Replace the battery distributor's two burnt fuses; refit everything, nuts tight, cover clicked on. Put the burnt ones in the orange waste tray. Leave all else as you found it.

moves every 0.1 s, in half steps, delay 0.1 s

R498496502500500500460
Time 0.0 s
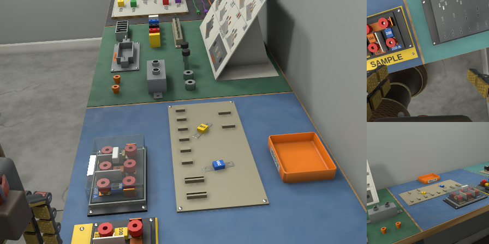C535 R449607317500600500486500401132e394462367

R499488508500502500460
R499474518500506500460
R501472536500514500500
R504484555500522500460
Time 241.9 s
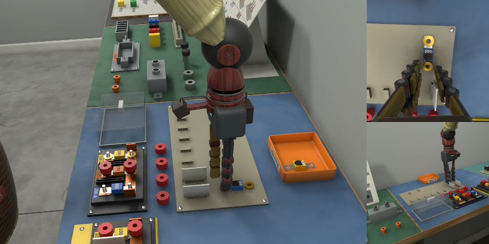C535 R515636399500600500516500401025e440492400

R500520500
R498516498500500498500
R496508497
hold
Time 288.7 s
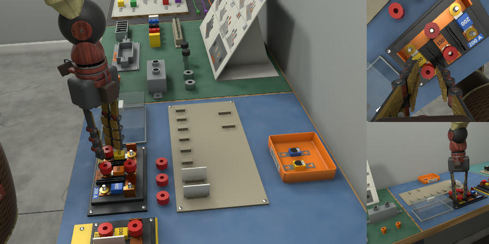C535 R453633421500600500455500411031e408469413

R498498500500380498500
R496498499500380500500
R498496498500382500500
R498496498500382500500
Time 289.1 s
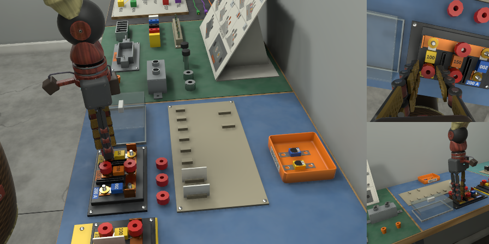C535 R453633421501600500542500409031e408469413

R498498498500380500500
R498498500500380500500
R498496500500382498500
R496496497500382498500
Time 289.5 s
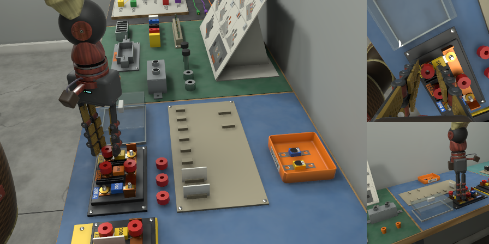C535 R453633422500600501597500476031e408470412

R496498497498382500500
R498498498498380500500
R498498500500380500500
R498498498500382500500
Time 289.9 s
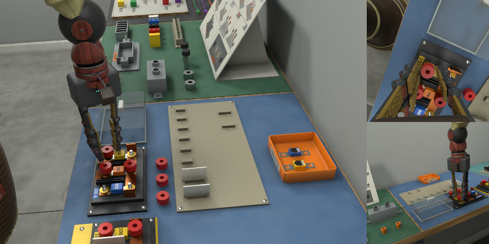C535 R453633421500600500579500561031e408470413

R496498497500390500500
R498498500500430498500
hold
R496496497
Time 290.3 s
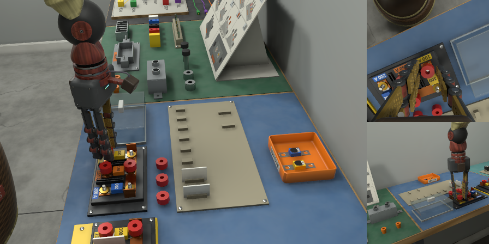C535 R453633422501600500527500596031e408470413

hold
hold
hold
R498498500500500500488
hold
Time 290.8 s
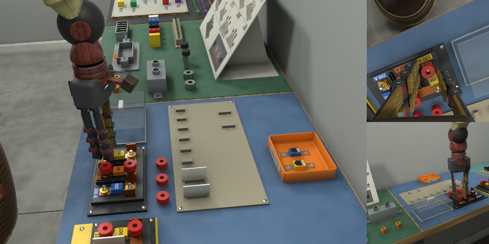C535 R453633421501600500527500596031e408469413

hold
R498496498
hold
hold
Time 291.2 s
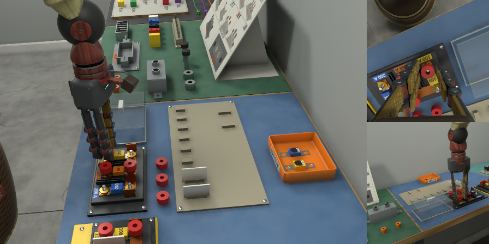C535 R453633421501600500527500596028e408470413

hold
hold
hold
R496496497500500500495
R498496498500526500500
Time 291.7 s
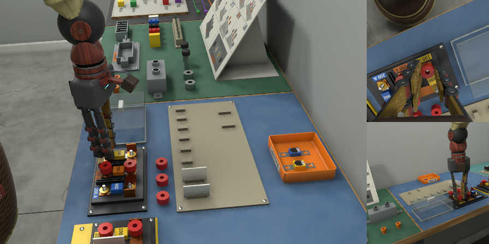C535 R453633422501600500527500596023e408470413

R498498498502574500500
R498498498502608500500
R496498497500618502500
R496498497500618502500
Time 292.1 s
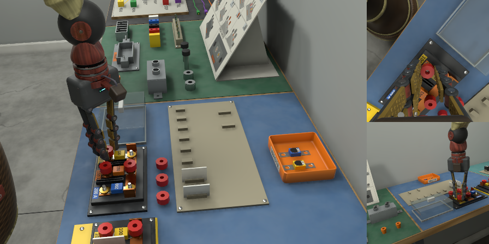C535 R453633421501600500576499565023e408470412

R496498499500618500500
R496498499500620500500
R498498500502620500500
R498498500502618500500
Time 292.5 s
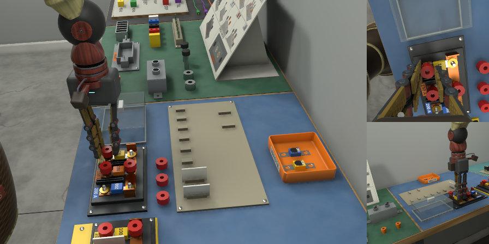C535 R453633421501600500598499481023e408470413

R498498500502618500500
R498498500502620500500
R498498500502620500500
R498498500502620500500
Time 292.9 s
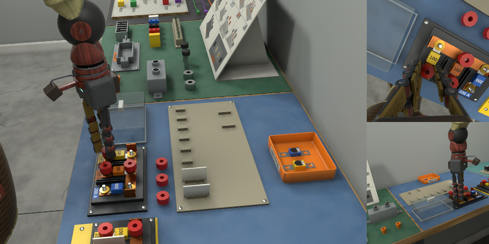C535 R453633421501600500547500412023e408470413

R500498500502620500500
R500498500502618500500
R500498500502618500500
R500498500502620500500
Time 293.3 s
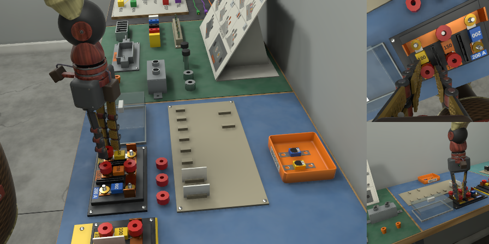C535 R453633421500600500461500408023e408470413

R500498500500620500500
R500498500500620500500
R500498498500618500500
R500498498500618500500
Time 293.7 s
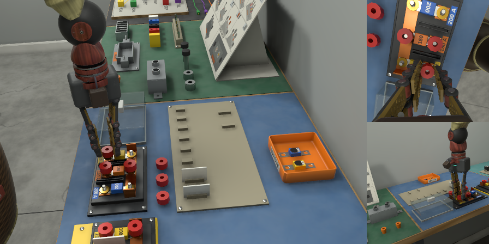C535 R453634421500600500403500474023e409470413

R500498498500620500500
R500498498500620500500
R500498498500618500500
R500498498500592500510
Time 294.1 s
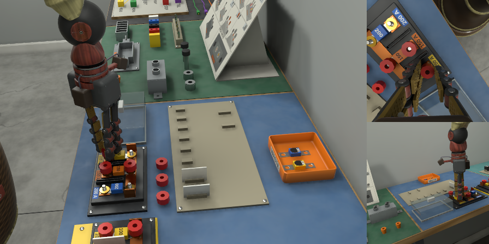C535 R453634422500600501419500559023e409469413

R500498498500546500508
hold
hold
hold
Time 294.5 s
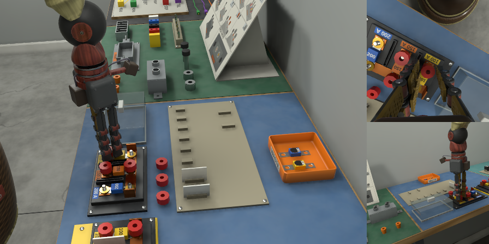C535 R453634421500600501442500581032e409470413

hold
R496496497500472500500
R496496497500426500500
R498496498500392500500
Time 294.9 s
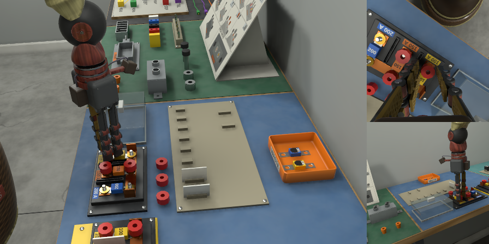C535 R453634421500600500429500571031e409469413

R498496500500382500500
R498496500500382498500
R498496498500382498500
R498496498500380500500
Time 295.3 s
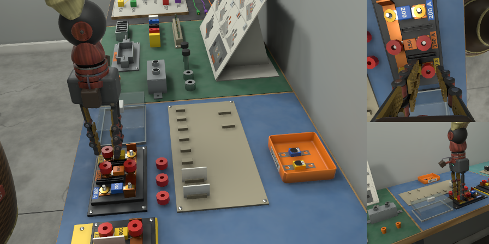C535 R453633422501600500400501491031e409469413

R498496498500380500500
R498496498500382500500
R498496498500382500500
R498498500500382500500
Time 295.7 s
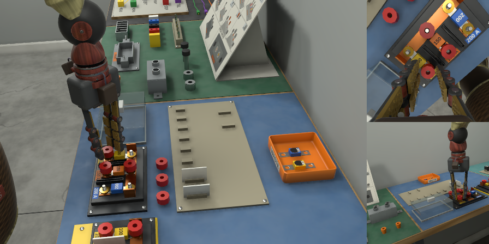C535 R453633421500600500445500416031e409469413

R498498500500380500500
R496498497500380500500
R498496498500382500500
R498496498500382500500
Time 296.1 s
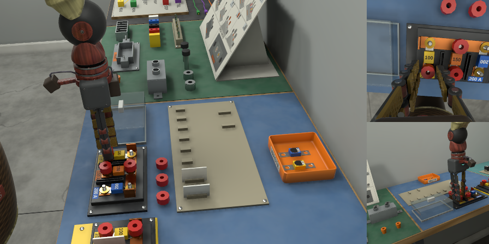C535 R453633421500600500531500405031e409469413

R498496500500380500500
R496498499500380500500
R498498498502382500500
R498496498502382500500
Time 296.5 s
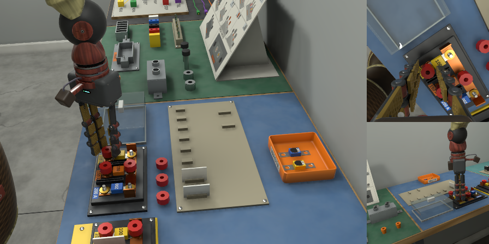C535 R453633422500600500594500465031e409469413

R498496498500382498500
R496498499500380498500
R496498499500380500500
R498496498500382500500
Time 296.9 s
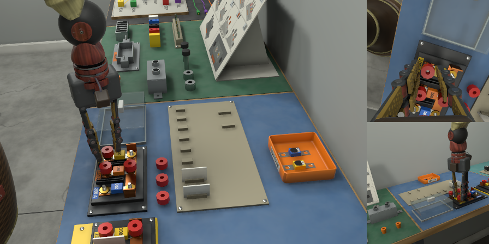C535 R453633421500600500586500552031e409469413

R500498498500382498500
R498498498500408498500
R496498497500454500500
hold
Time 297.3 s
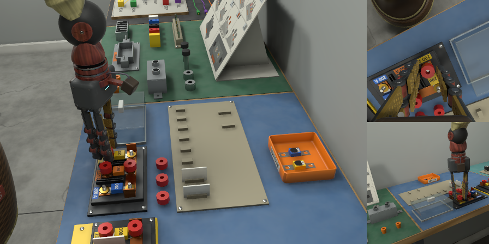C535 R453634421500600500528500596031e409470413

R498496500
hold
hold
R498498498500500500482
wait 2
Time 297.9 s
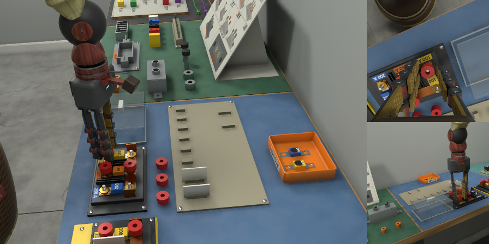C535 R453634421500600500527500596031e409470413

hold
hold
hold
hold
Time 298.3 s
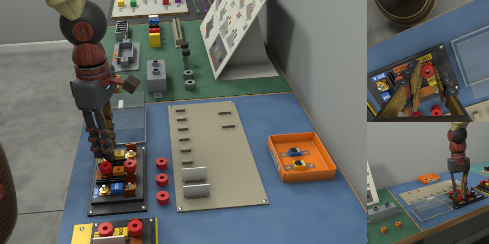C535 R453634422500600500527500596024e409470413

hold
hold
hold
R496496497500508500500
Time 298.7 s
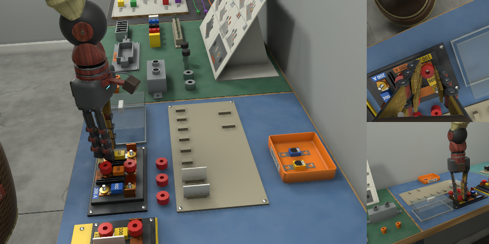C535 R453634422500600500527500596023e409470413

R496496497500550500500
R496496497500594500500
R496496497500612500500
R496496497500616500500
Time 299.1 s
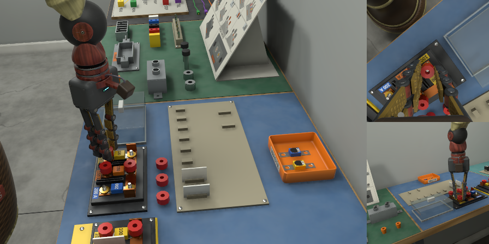C535 R453634421500600500559500581023e409470413

R496496497500616500500
R496496499500616500500
R496496499500616500500
R498496500500616500500
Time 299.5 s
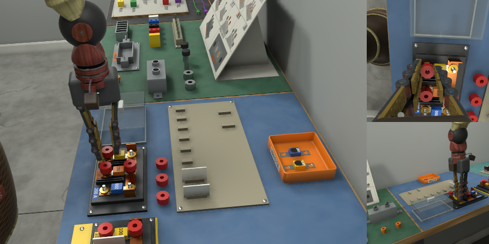C535 R453634421500600500600500507023e409470413

R498496500500616500500
R498496500500616500500
R498496500500616500500
R498496500500616500500
